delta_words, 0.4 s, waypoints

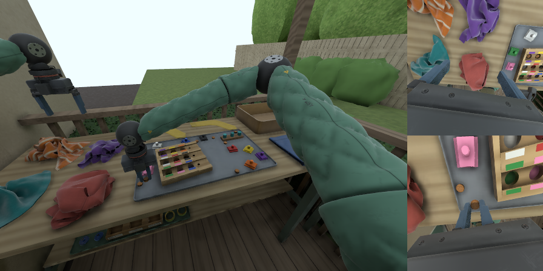R -237 442 382, 0 100 0, 92 0 39, 20. L -549 207 513, 0 100 0, 99 0 16, 110. Camera 1315, 0 53 85, 100 0 0

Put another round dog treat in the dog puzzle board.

R right 63 up 3 away 131 tipaway 0 close 1 L right 0 tipaway 0
